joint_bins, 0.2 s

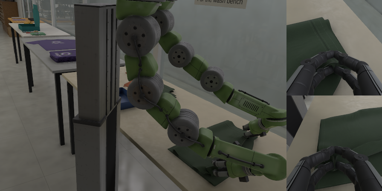R joints 0 11 27 42 147 164 70, 394 -52 845, -58 59 -56, 73 68 -3, 0, tips 18 -4 146, 18 5 147, -18 8 145, -18 -7 145. L joints -8 42 5 26 102 114 -3, 577 289 840, -17 68 -71, 94 33 9, 0, tips 18 4 147, 18 -5 147, -18 -8 145, -18 7 144. Torso joints 767. Base. Camera 241 -909 1459, -17 91 -38, 98 21 6

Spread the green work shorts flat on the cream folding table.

130 141 118 118 131 124 125 0 128 128 128 128 128 128 128 128 128 128 128 128 127 172 84 104 139 106 153 0 128 128 128 128 128 128 128 128 128 128 128 128 128 128 128 128
